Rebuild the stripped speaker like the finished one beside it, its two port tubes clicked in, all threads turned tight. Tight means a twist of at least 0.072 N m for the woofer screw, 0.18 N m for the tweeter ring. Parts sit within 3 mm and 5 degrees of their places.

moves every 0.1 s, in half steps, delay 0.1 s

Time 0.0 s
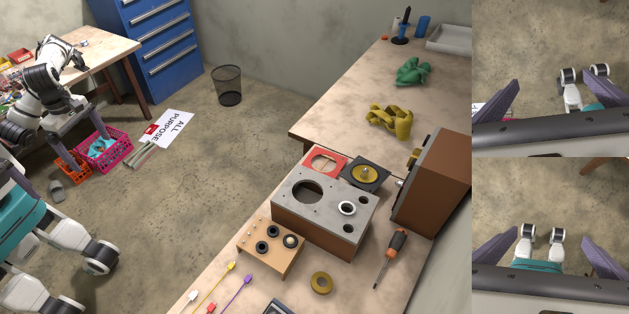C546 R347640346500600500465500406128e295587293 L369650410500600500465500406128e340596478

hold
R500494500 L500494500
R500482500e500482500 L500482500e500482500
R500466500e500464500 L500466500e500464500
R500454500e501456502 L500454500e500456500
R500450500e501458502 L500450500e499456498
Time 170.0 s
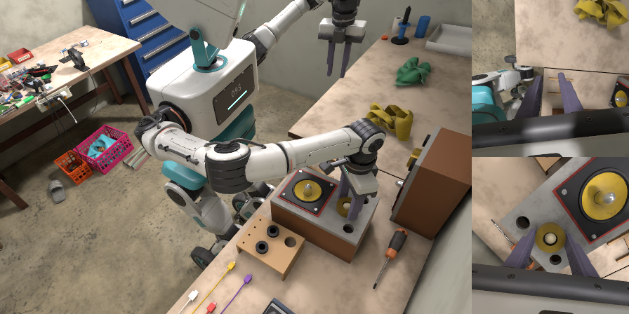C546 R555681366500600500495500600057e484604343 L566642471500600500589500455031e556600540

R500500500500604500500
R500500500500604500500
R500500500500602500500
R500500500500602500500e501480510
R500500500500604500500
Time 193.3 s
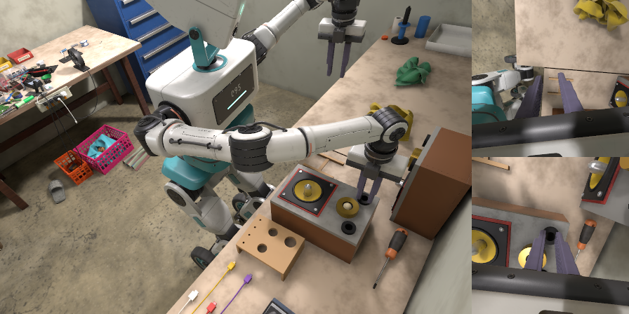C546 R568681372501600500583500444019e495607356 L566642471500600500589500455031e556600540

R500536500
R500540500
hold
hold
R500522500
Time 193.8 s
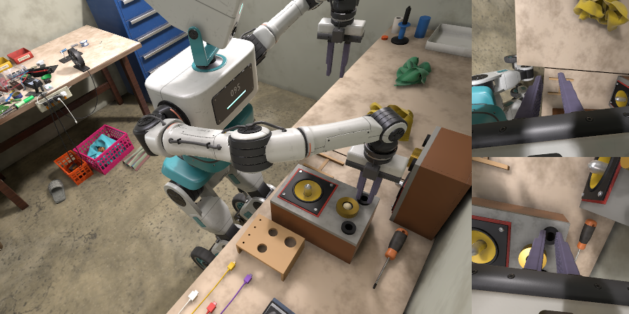C546 R568681372501600500583499444019e495607356 L566642471500600500589500455031e556600540

R500500500
R495456497
R486408495
R464388489
R443396480e448432468
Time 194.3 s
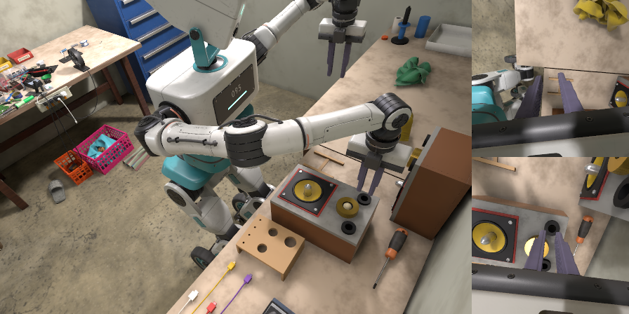C546 R566668372500600500583500444019e493602356 L566642471500600500589500455031e556600540

R420412471
R403428468
R393444464
R386456462
R384468460
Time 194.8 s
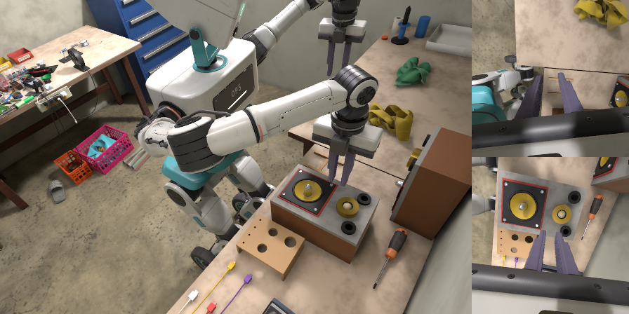C546 R541647363501600500583499444019e472587342 L566642471500600500589500455031e556600540

R382476459
R380484459
R380488459
R379494457
R379498457
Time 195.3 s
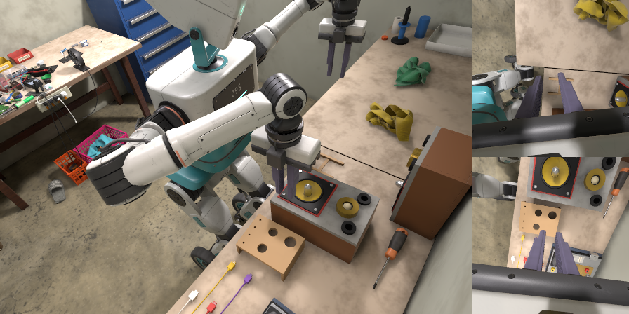C546 R508641352501600500583499444019e441588329 L566642471500600500589500455031e556600540

R384500460e393538487
R393502464
R423506475
R452506484
R477504492
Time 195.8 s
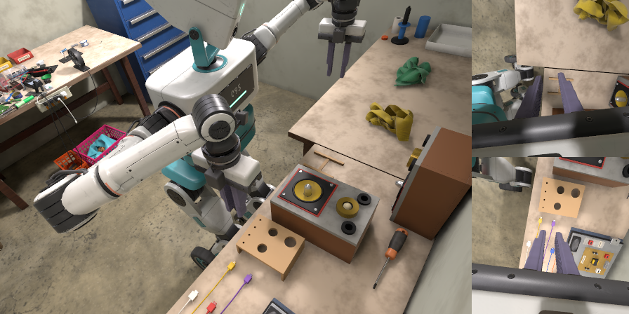C546 R482642343501600500583499444019e413599325 L566642471500600500589500455031e556600540

hold
hold
hold
B505500500
B517500500
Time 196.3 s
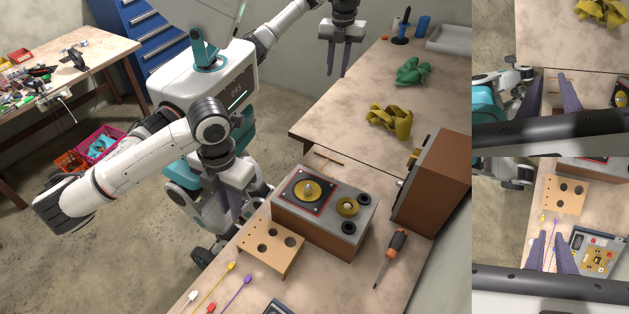C546 R480642342500600500583500444019e411601325 L567642471500600500589500455031e556600540

B531500500
B540500500
B539500500
B527500500
hold
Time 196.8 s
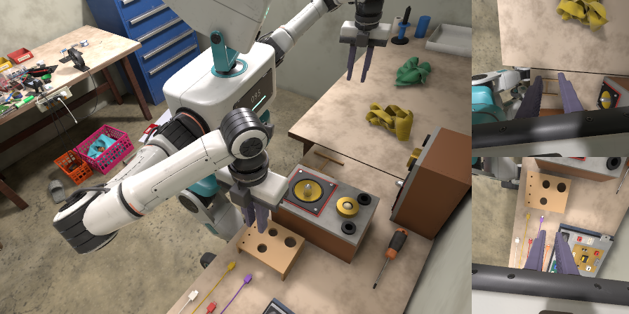C546 R495642332500600500583500444019e425601316 L582642460500600500589501455031e570600531

hold
hold
hold
hold
hold
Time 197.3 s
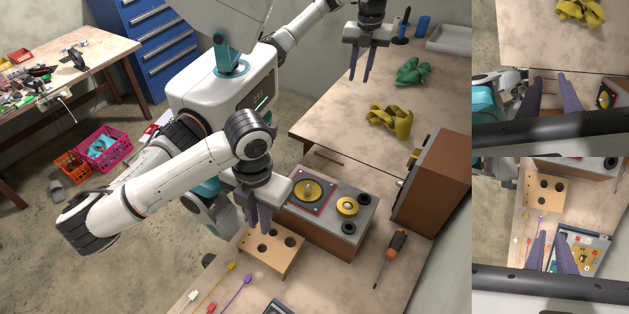C546 R495642332500600500583500444019e427600314 L582642460500600500589500455031e572600530

R509488502500490500500
R523480502498476501500
R554480509498456501500
R586484513498440501515
R607494515496426501500
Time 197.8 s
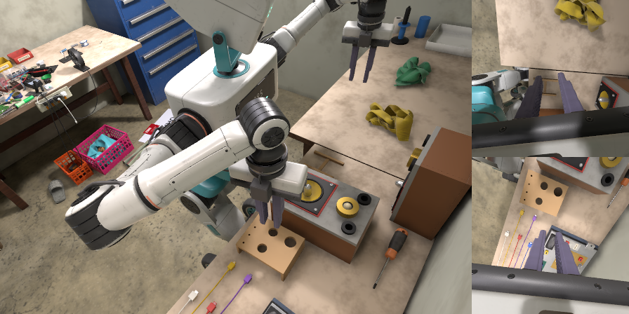C546 R504638333500600499594500466019e433596315 L582642460500600500589500455031e572600530

R620504516496416499500
R624510517496414499500e608480519
R624516517495414497500e606490524
R622524517497414495500e599506524
R620534516497414495500e595516525
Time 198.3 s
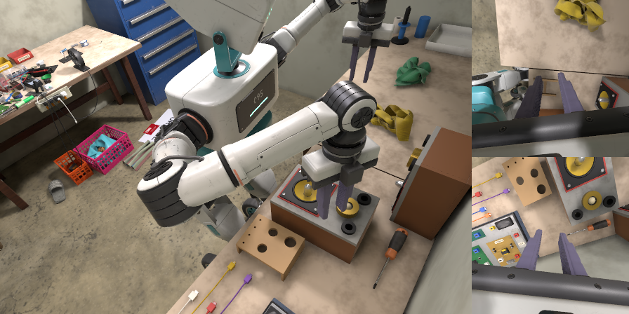C546 R537640338501600496590501544034e463590319 L582642460500600500589500455031e572600530

R615546513497414495500e590526526
R611556514497414495500e581534526
R603570512498414492500
R594582510498414492500
R581596508498414494500
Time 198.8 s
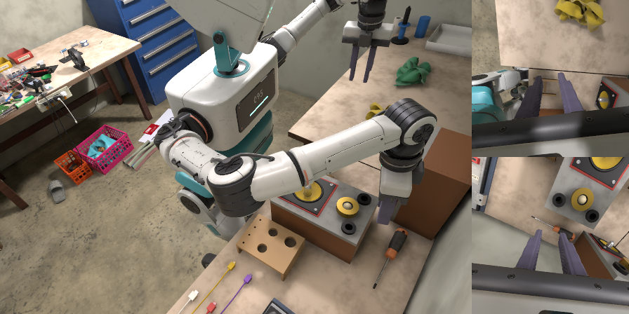C546 R567656342507600498528500596034e488598326 L582642460500600500589500455031e572600530

R568606507500414494500
R553614505500414494500
R538616502500414494500
R525612500502420493500
R514600498503432495500
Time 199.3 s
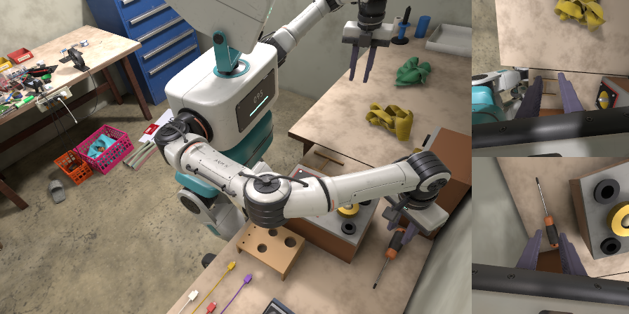C546 R582686344509599507448499586034e501616331 L582642460500600500589500455031e572600530

R506572498501450496500
R502542499499470496500
R500518500499486498500
hold
R500500500
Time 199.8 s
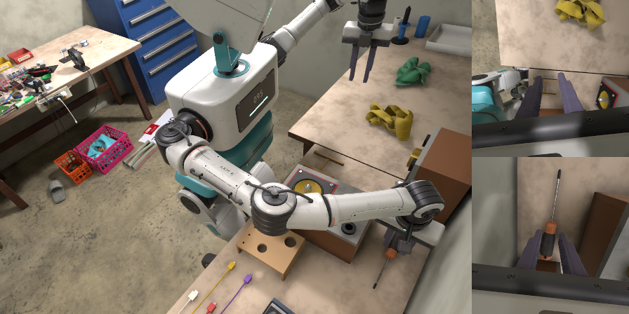C546 R584700344509599511423500564034e503627333 L582642460500600500589500455031e572600530

hold
R499502498
R499510498
R499522498
R500536500
R500544500
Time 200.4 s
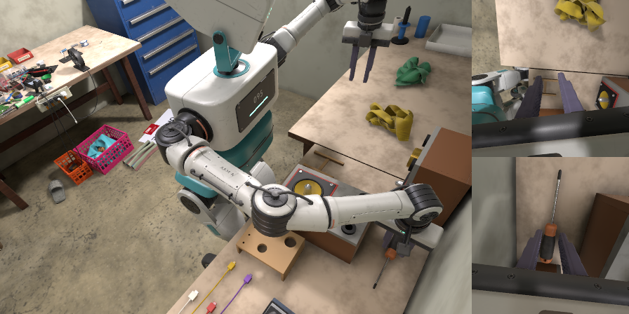C546 R584704344509599511423500564034e503628333 L582642460500600500589500455031e572600530

R500538500
R500528500
R500514500
hold
R500500500
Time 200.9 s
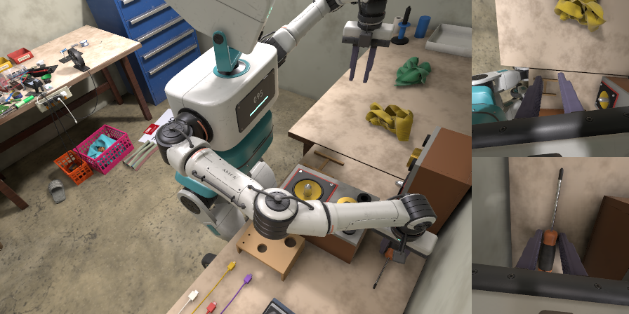C546 R584711344509599511423500564034e503632334 L582642460500600500589500455031e572600530

R500500500500500500478
hold
hold
hold
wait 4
R500484500
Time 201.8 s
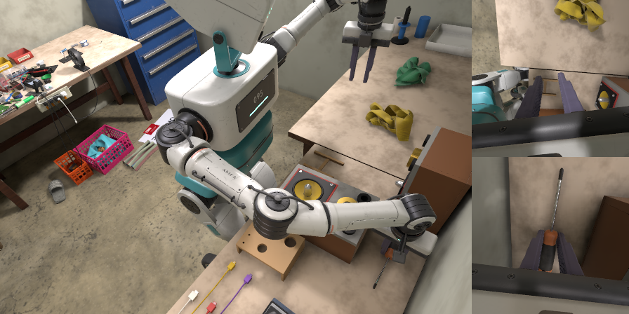C546 R584711344509599511423500564026e503632334 L582642460500600500589500455031e572600530

R500462500
R502428499501500498500
R501404502507500494500 L500498500
R498398501521502484500 L499482498500494500500
R497402503536502472500 L498462492500486500515
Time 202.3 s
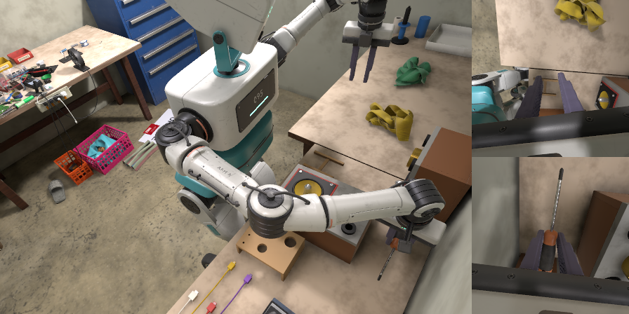C546 R584694344513598515423501564026e501626331 L582642460500600500590500456031e572600530

R495404503541502467500 L491436473500476500500
R494406508541502467500e422506448 L485418452500466500500
R489408513541502467500e424512456 L478420425500460500500
R486408516541502467500e424522462 L475432403500456500500e495420410
R481410522541502467500e423530468 L470450388500456500500e489424402
